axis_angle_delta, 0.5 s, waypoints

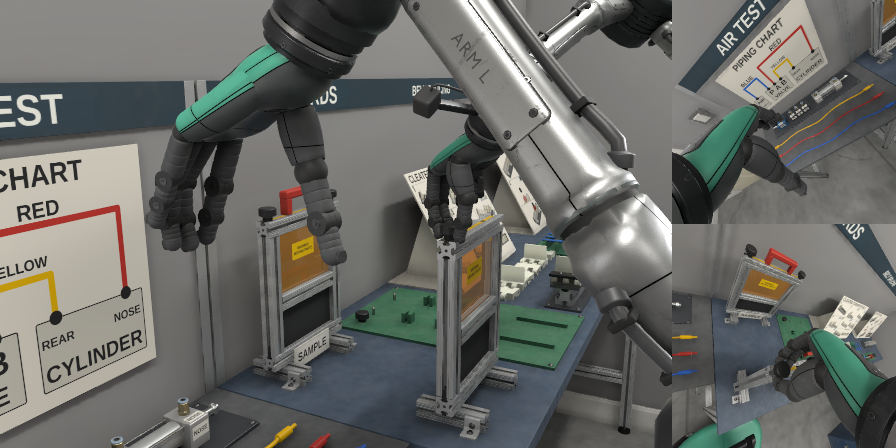R 403 38 276, 1 0 -100, 79 -61 1, 16, tips 14 30 124, 24 62 126, 6 61 124, -10 41 62, -21 40 56. L 381 460 359, 0 0 -100, -100 0 0, 96, tips 15 12 123, 21 -106 124, 4 -106 125, -13 -107 122, -28 -104 102. Base. Camera 105 806 465, 51 -83 -21, -85 -52 -2

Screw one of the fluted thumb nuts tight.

right position: -0.2 0.0 0.1; rotation: 0.00 0.00 -1.00 19.8; gripper: 0.1; thumb: 0.5 1.9 -0.6; index: -0.3 -1.4 -0.5; middle: 0.0 -0.6 -0.2; ring: 0.0 0.0 -0.4; little: 0.0 0.1 -0.4
left position: -0.1 0.0 0.0; rotation: 0.21 -0.97 0.13 0.1
base: 0.0 0.0 0.0
